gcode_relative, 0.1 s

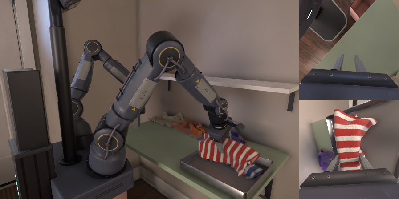R 494 -408 116, 48 0 -88, -88 -1 -48, 59. L 373 61 101, 1 0 -100, 77 64 1, 35. Base. Camera -248 -771 489, 64 74 -22, 76 -65 -1

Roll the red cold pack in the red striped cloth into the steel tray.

T1 G91 G1 X0.2 Y-2.0 Z-2.1 A-0.2 B-0.3 C0.1 S53.4
